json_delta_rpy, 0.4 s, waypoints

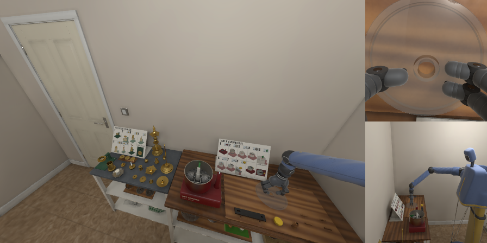R 862 -418 847, -1 0 -100, -11 99 0, 46, tips 0 -35 159, 15 33 160, -15 33 160. Base. Camera 145 23 1760, 81 30 -50, 34 -94 -1

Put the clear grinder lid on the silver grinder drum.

{"arm": {"position": {"x": -0.5, "y": -0.8, "z": -22.9}, "rotation": {"roll": 0.0, "pitch": -0.4, "yaw": 0.0}, "thumb": {"thumb_x": 0.0, "thumb_y": 0.0, "thumb_z": 0.2}, "index": {"index_x": 0.0, "index_y": 0.3, "index_z": 0.1}, "middle": {"middle_x": 0.0, "middle_y": 0.3, "middle_z": -0.5}}}
